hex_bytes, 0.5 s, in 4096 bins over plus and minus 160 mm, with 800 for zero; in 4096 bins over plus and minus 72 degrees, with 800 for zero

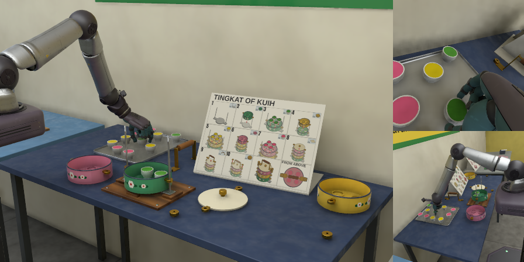R -232 628 1896, 3 98 21, 99 0 -12, 30, tips 15 16 124, 15 78 125, 6 43 74, -10 40 66, -22 39 60. Base. Camera 659, 0 30 95, 100 1 0

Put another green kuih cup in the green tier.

800800800800800800E8680183C7F680D7AF7F78007FF7F18008007F180C8097F4800800800
